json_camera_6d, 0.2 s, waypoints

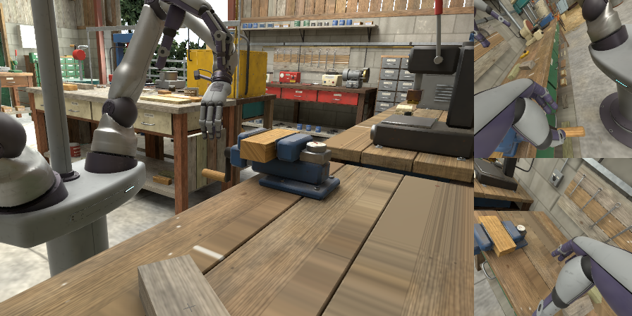R -83 -178 632, -3 96 27, 98 8 -17, 106, tips 16 -12 136, 28 115 137, 6 116 138, -18 116 134. L -79 -76 1001, -4 96 27, 16 -26 95, 43, tips 17 -22 137, 25 -81 138, 5 -82 138, -15 -83 134. Camera 1154, 3 -96 -27
{"right": {"position": [-0.083, -0.178, 0.632], "rotation": [0.187, -0.265, 0.946, 0.982, 0.079, -0.172], "gripper": 0.106, "thumb": [0.016, -0.012, 0.136], "index": [0.028, 0.115, 0.137], "middle": [0.006, 0.116, 0.138], "ring": [-0.018, 0.116, 0.134]}, "left": {"position": [-0.079, -0.076, 1.001], "rotation": [-0.986, -0.078, 0.147, 0.162, -0.261, 0.952], "gripper": 0.043, "thumb": [0.017, -0.022, 0.137], "index": [0.025, -0.081, 0.138], "middle": [0.005, -0.082, 0.138], "ring": [-0.015, -0.083, 0.134]}}

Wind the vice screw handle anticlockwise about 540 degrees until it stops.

{"right": {"position": [-0.083, -0.178, 0.632], "rotation": [0.187, -0.265, 0.946, 0.982, 0.080, -0.172], "gripper": 0.106, "thumb": [0.016, -0.012, 0.136], "index": [0.028, 0.115, 0.137], "middle": [0.005, 0.116, 0.138], "ring": [-0.018, 0.116, 0.134]}, "left": {"position": [-0.081, -0.054, 1.007], "rotation": [-0.948, -0.119, 0.294, 0.315, -0.246, 0.917], "gripper": 0.043, "thumb": [0.017, -0.022, 0.137], "index": [0.025, -0.081, 0.139], "middle": [0.005, -0.082, 0.138], "ring": [-0.015, -0.082, 0.134]}}
